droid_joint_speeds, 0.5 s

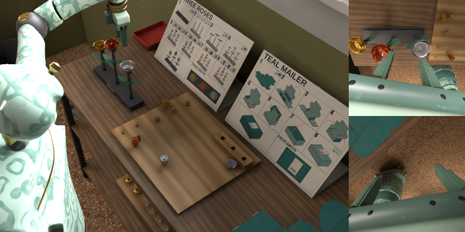R joints 95 57 -77 92 131 -124 77, 521 -355 226, 0 0 -100, 0 -100 0, 110. L joints 104 100 -78 92 141 -136 56, 321 620 275, 1 -1 -100, 23 -97 1, 52. Torso joints 295. Base. Camera 312 -566 1127, 11 67 -73, 99 -17 -1

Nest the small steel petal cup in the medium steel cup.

[0.00, 0.00, 0.00, 0.00, 0.00, 0.00, 0.00, 0.00, -0.19, -0.37, 0.05, 0.30, -0.09, 0.24, 0.63, 0.53, 0.000, 0.000, 0.000, 0.000]
